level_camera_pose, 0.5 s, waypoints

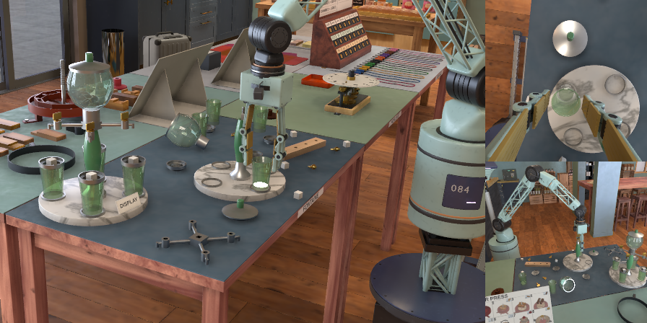R 84 631 1674, 0 100 0, -90 0 44, 71. Camera 738, 2 36 93, 100 -5 0
R521658669500600500410500544071

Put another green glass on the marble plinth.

R524645672500600500410500544071
